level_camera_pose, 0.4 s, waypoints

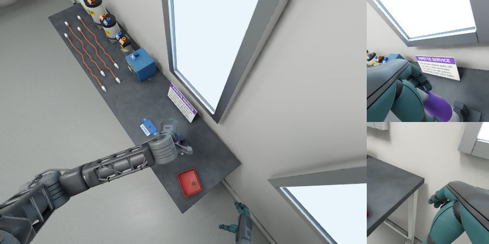R 198 866 -93, -32 91 27, 65 0 76, 96, tips 15 -12 123, 21 106 124, 4 106 125, -13 107 122. L -42 739 229, 1 100 1, -2 1 -100, 50, tips 15 -14 124, 24 -80 125, 7 -79 125, -10 -40 66. Base. Camera 933, 0 93 36, 100 0 0
R549716227468591527565500576096t500500500i500500500m500500500r500500500 L490685307501600501498501400050t500500500i500500500m500500500r500500500 B500500500

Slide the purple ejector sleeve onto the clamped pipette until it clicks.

L484667307508600501498501400060t500505500i500495500m500495500
